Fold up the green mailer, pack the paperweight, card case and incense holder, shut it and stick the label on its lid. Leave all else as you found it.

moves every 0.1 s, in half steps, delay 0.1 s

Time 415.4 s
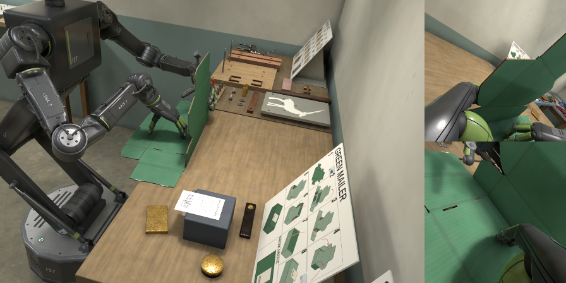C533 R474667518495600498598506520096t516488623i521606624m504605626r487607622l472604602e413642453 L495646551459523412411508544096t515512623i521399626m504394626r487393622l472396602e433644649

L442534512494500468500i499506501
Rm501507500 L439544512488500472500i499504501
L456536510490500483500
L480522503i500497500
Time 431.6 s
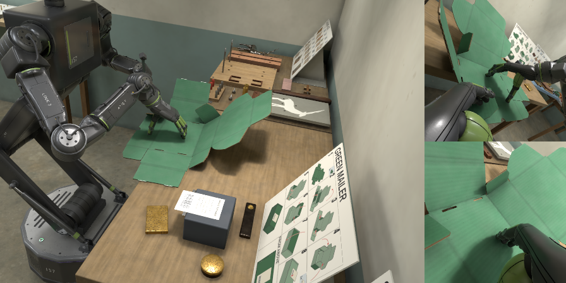C533 R474667518495600498598505520096t516488623i521606624m504607625r488607622l472604602e413642453 L444656550466521408406491533096t515512623i522394624m504394625r488393621l472396602e383653654

hold
hold
Rm500500501
hold
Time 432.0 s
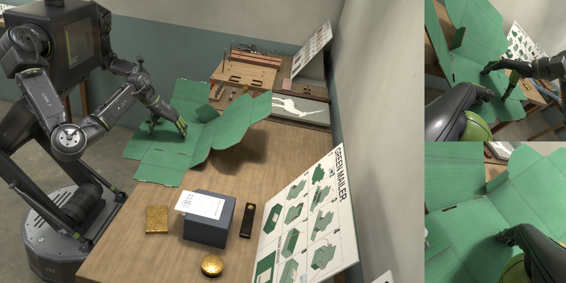C533 R474668518495600498598505520096t516488623i521606624m504607625r488607622l472604602e413642453 L444657548466521408406492533096t515512623i522394624m504394626r487393621l473395602e384654653

hold
Ll498501500
hold
L504500498
hold
Rm499500502 L506496499502500501500t500496501i499506501m500504499r500506500l498505503
